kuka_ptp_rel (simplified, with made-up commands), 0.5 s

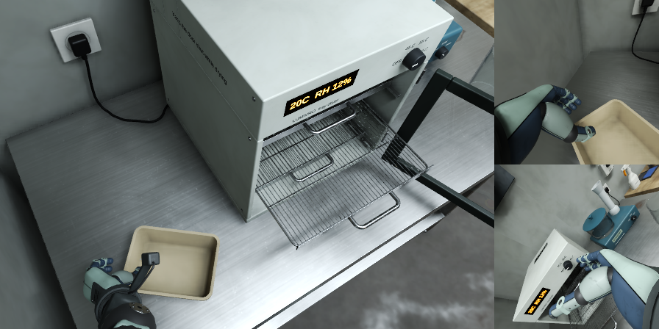R joints 151 89 85 142 64 5 65, 427 -244 414, 62 78 3, 72 -56 -41, 81, tips 13 -10 103, 18 89 104, 3 90 105, -11 90 102. L joints 131 44 15 101 15 17 18, 598 332 75, 37 -46 -80, -69 -72 10, 44, tips 12 -11 104, 18 -67 105, 3 -67 105, -10 -68 102. Torso joints 771. Camera 315 295 787, 43 -32 -85, -52 -85 6

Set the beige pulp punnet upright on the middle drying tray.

R: PTP_REL {A1 -0.09, A2 -0.02, A3 -0.08, A4 -0.10, A5 -0.10, A6 0.07, A7 -0.12}
L: PTP_REL {A1 -3.65, A2 -2.99, A3 2.02, A4 -2.44, A5 -0.30, A6 0.76, A7 1.46}
L: GRIP(34.2)
L: SET_thumb({thumb_x 0.1, thumb_y -4.6, thumb_z 0.0})
L: SET_index({index_x -0.1, index_y 5.4, index_z 0.0})
L: SET_middle({middle_x 0.6, middle_y 5.2, middle_z 0.1})
L: SET_ring({ring_x -0.2, ring_y 4.9, ring_z 0.0})
